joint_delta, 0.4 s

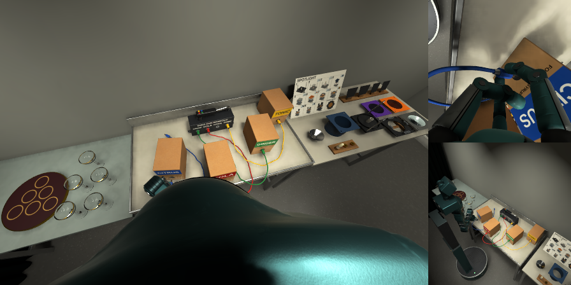R joints -41 -5 108 7 -110 48, 336 173 911, 50 -4 -86, 86 -7 50, 24, tips 0 29 106, 16 9 154, -11 6 152. Torso joints 830. Base. Camera 97 -14 1709, 50 -11 -86, -20 -98 0

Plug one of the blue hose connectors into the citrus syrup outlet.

R536526461504502463485t500500500i485491493m514492492 B500500500
